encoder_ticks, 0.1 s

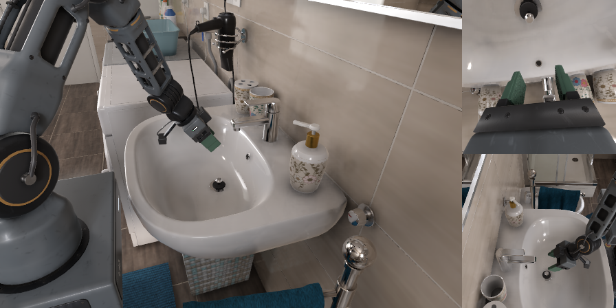R joints -50 36 115 -84 27 126, 439 313 905, 61 0 -80, -1 100 0, 54. Torso joints 533. Camera 259 -405 1333, 27 79 -54, 95 -31 1
1483,2457,3351,1092,2361,3482,54,533

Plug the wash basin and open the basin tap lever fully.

1462,2386,3367,1061,2430,3496,54,533
